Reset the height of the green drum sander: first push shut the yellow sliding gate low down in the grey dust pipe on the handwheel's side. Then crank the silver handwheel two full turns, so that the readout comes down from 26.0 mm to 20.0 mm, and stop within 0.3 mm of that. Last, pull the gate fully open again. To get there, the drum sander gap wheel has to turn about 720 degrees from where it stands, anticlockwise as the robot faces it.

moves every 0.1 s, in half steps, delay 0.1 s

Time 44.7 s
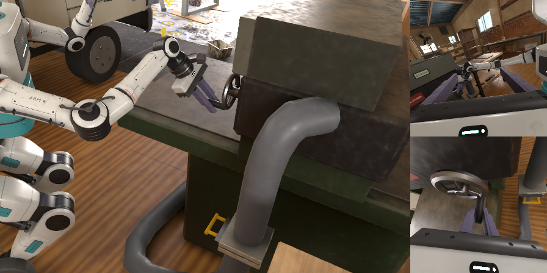C536 R522635482561578516461547421022e442610413 L432570531540507409409515461128e368630599

R497414490
R510408516
R524410541
R537426567
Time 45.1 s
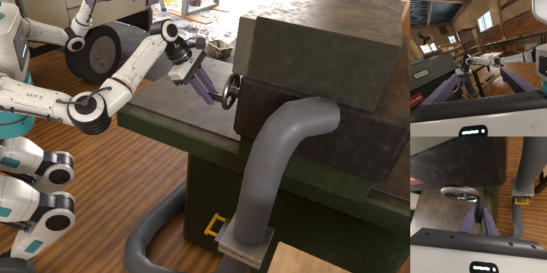C536 R520621478558581512458542420022e444600417 L431569530540507409409515461128e368630599

R539456583
R531490568
R522500550
R513504534
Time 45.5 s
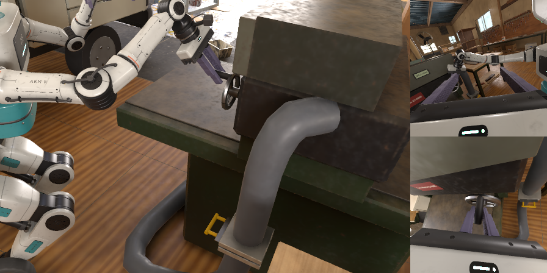C536 R526611490560578515460546420022e444594429 L432570531541507409409515461128e368630599

hold
R503502512
hold
R503502510502500499538
